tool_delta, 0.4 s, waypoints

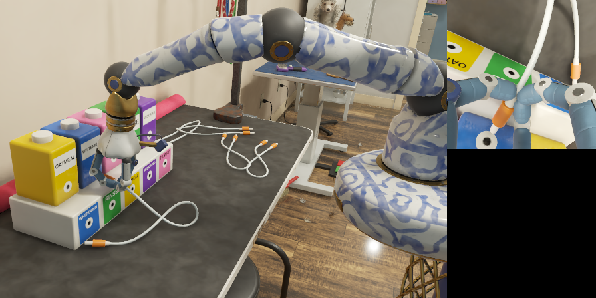R -209 484 852, -9 100 3, -41 -1 -91, 1, tips 0 -14 132, 2 2 133, -7 5 132. Base. Camera 582, 3 40 92, 100 -7 0

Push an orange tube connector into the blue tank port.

R487500495500500500523t500523482i472483465m527484469
